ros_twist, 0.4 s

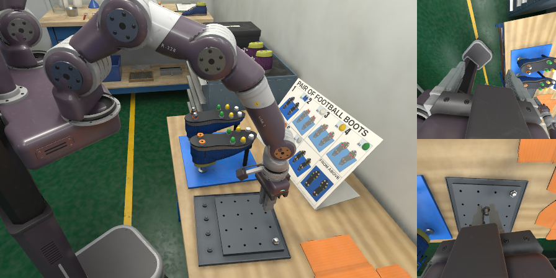R 348 -539 101, 1 -1 -100, -45 -89 0, 16. L 370 137 391, 0 0 -100, 57 -82 0, 94. Base. Camera -140 -749 724, 58 53 -62, 69 -72 3

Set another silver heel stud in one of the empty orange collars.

right_twist: {linear: {x: 0.008, y: 0.097, z: 0.066}, angular: {x: 0.00, y: -0.02, z: 0.69}}
right_gripper: {position: 0.000}
left_twist: {linear: {x: 0.000, y: 0.000, z: 0.000}, angular: {x: 0.00, y: 0.00, z: 0.00}}
left_gripper: {position: 0.094}
cmd_vel: {linear: {x: 0.000, y: 0.000}, angular: {z: 0.000}}
